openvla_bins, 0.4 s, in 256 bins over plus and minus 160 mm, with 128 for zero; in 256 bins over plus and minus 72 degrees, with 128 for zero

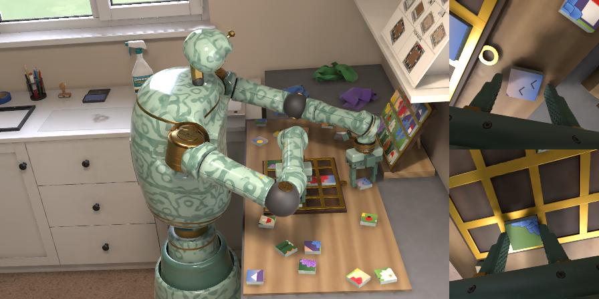R 223 156 1818, 8 88 46, 100 -5 -8, 46. L 461 103 1901, 7 87 49, 95 -21 24, 64. Base. Camera 1099, -8 -86 -50

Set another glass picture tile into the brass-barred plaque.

129 130 129 128 129 128 142 128 129 128 128 128 128 101 128 128 128
